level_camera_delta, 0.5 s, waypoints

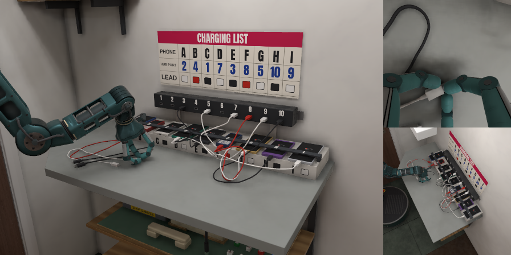R -181 486 1088, 33 94 2, 51 -16 -84, 13, tips 0 -20 136, 3 2 135, -18 10 136. Base. Camera 491, -1 33 95, 100 3 0

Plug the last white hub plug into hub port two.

R499500500500500500512t500499500i514509501m499501500 B500500500
